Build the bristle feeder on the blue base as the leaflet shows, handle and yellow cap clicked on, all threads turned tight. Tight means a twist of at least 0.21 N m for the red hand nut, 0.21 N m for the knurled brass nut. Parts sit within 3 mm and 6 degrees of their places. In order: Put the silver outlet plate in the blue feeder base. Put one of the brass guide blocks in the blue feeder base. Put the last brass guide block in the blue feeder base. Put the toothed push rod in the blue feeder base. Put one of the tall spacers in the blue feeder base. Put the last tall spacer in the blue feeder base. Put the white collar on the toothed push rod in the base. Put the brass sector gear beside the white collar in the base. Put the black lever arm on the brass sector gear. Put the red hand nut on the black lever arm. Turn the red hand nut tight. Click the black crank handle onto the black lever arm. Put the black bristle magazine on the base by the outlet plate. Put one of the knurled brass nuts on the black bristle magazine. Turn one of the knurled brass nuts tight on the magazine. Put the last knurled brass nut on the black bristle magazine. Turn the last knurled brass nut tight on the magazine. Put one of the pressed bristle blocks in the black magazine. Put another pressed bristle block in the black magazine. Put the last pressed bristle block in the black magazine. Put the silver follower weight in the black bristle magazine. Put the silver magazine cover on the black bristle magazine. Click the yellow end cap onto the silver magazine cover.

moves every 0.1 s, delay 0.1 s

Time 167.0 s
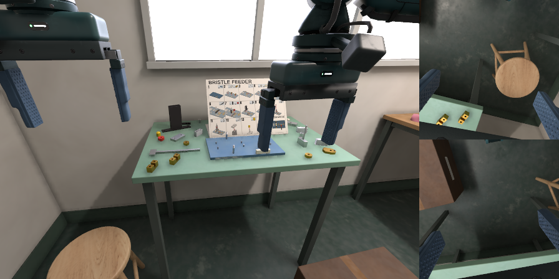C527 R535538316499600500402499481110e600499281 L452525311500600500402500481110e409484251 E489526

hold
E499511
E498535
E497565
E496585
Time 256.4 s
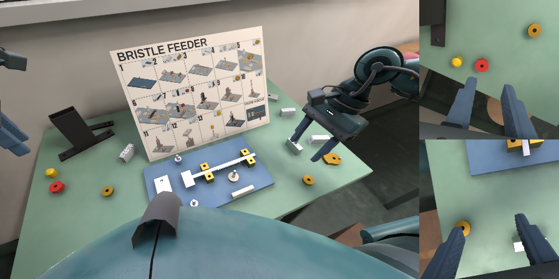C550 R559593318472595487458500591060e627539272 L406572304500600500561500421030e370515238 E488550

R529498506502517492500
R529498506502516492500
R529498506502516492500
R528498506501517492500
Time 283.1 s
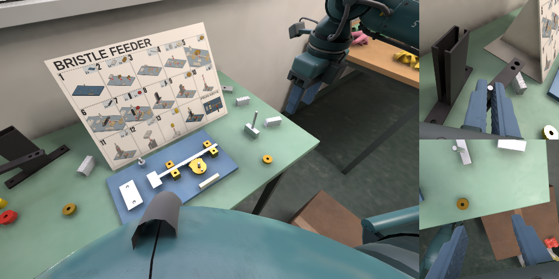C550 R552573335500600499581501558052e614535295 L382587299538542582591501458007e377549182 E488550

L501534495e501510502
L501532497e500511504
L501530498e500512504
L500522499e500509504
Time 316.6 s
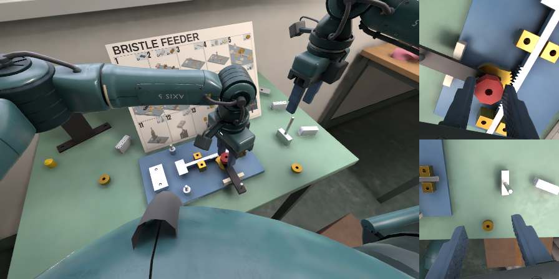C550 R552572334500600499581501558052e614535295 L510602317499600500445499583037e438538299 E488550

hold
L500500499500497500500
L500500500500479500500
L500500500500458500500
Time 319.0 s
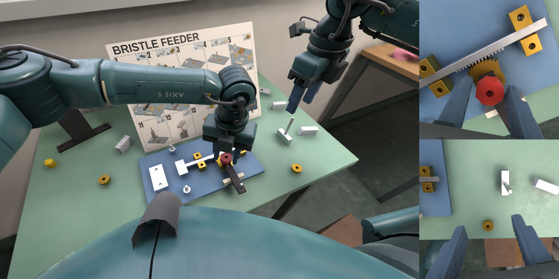C550 R552572334500600499581501558052e614535295 L509602317499600500598501481039e438536299 E488550

L501500500501445500500
L500500500501445500500
L500500500500446500500
L500500500500446500500
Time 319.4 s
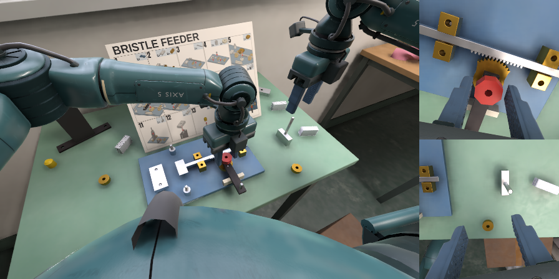C550 R552572334500600499581501558052e614535295 L509602317499600501583500556039e438536299 E488550

L500500500500445500500
L500500500500448500500
L500500500500467500500
L500500500500487500500
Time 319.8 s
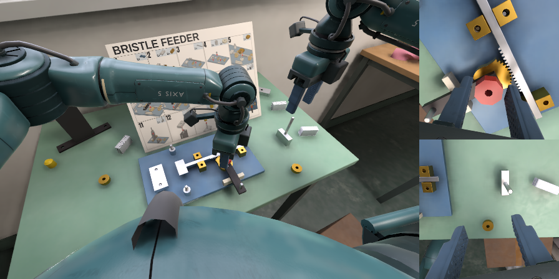C550 R552572334500600499581501558052e614535295 L509602317499600501521500598039e438535299 E488550

hold
L500500500500500500461
hold
hold
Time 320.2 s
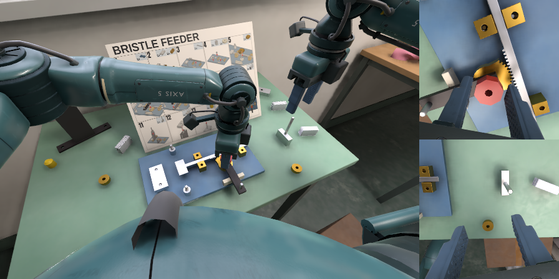C550 R552572334500600499581501558052e614535295 L509602317499600501519500598034e438535299 E488550

hold
L500500501500504500500
L500500501500522500500
L500500500500542500500
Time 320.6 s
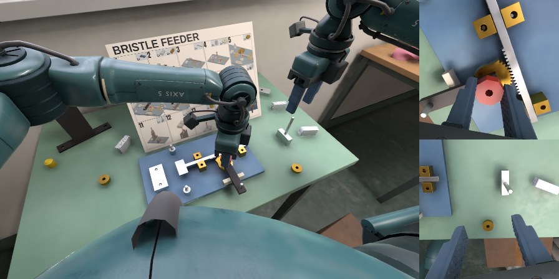C550 R552572334500600499581501558052e614535295 L509602317499600501524500597029e438535299 E488550

L500500500500553500500
L500500500500555500500
L500500500500555500500
L500500500500555500500
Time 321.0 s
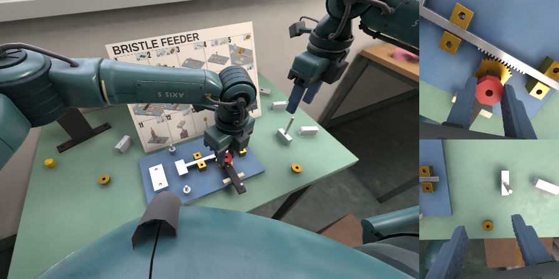C550 R552572334500600499581501558052e614535295 L509602317499600501583501555029e438536299 E488550

L500500500500555500500
L500500500500555500500
L499500500500555500500
L499500501500555500500
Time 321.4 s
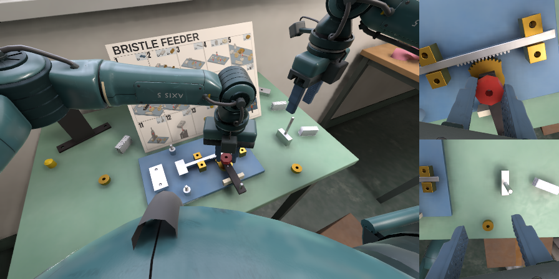C550 R552572334500600499581501558052e614535295 L509602317499600501598501480029e438536299 E488550

L499500501500555501500
L499500501500554501500
L499500501500554501500
L499500501500555501500
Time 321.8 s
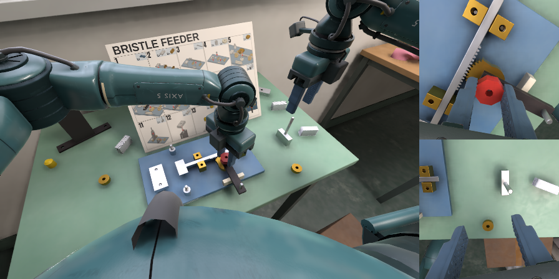C550 R552572334500600499581501558052e614535295 L509602317499600501548501412029e437537299 E488550

L499500501500555501500
L499500501500555501500
L499500501500555501500
L499500501500555501500
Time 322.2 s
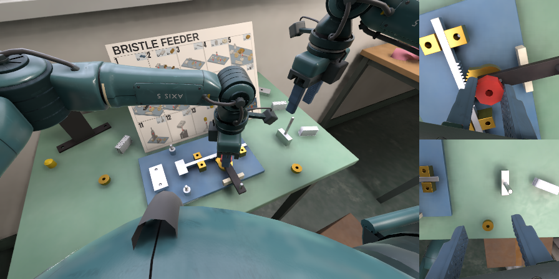C550 R552572334500600499581501558052e614535295 L509602317499600500481500402029e437537299 E488550

L499500501500555501500
L500500501500555500500
L500500501500555500500
L500500501500555500500
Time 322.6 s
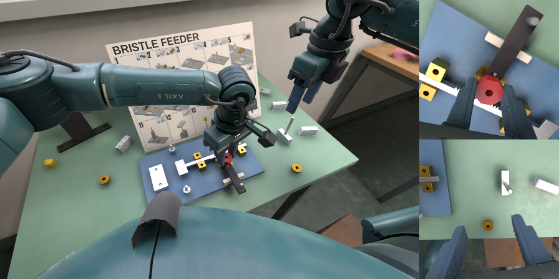C550 R552572334500600499581501558052e614535295 L509602317499600500412499453029e438538299 E488550

L500500501500555500500
L500500501500555500500
L500500501500555500500
L500500501500555500500
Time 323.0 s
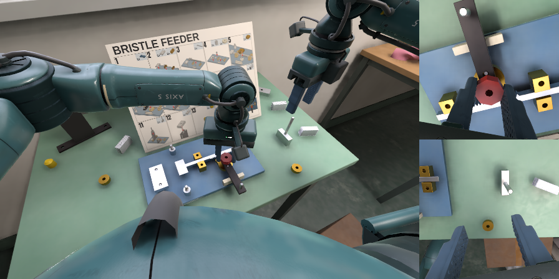C550 R552572334500600499581501558052e614535295 L509602317499600500402499520029e438538299 E488550

L500500501500555500500
L500500501500551500500
L500500501500533500500
hold
